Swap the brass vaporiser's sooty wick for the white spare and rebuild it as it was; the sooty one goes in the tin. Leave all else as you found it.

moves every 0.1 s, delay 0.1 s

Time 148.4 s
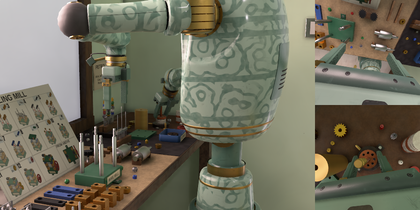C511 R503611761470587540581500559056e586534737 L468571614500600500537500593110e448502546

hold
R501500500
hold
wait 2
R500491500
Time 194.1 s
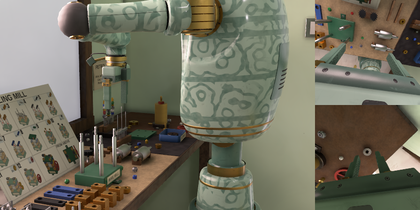C511 R548612780499600499588501547041e594514743 L468571614500600500537500593110e448502546

hold
hold
R499507500
R499515500500500499500
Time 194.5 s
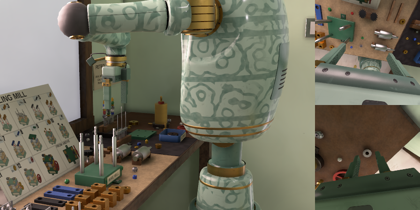C511 R548614780500600500588500547041e593516742 L468571614500600500537500593110e448502546

R500517499
R500514500
R501508500
R500503499
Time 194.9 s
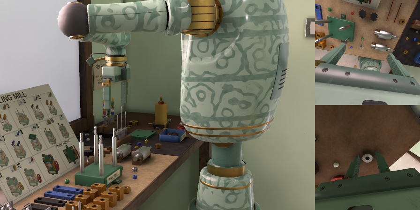C511 R547621780501600499588500548041e591524741 L468571614500600500537500593110e448502546

hold
R500499500500500500460
R500499500
hold
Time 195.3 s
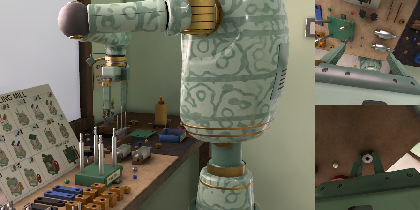C511 R547621780501600500588500548025e591524740 L468571614500600500537500593110e448502546

hold
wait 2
R500491500
R499481500
R496467498500498500500
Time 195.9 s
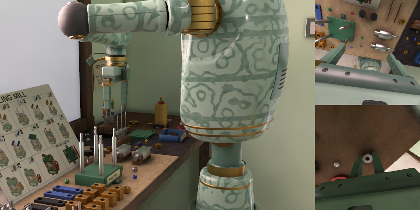C511 R547618780500600500588500547025e592523741 L468571614500600500537500593110e448502546

R491456495500495500500
R480454490500489500500
R470459486499484500500
R462465483499479500500
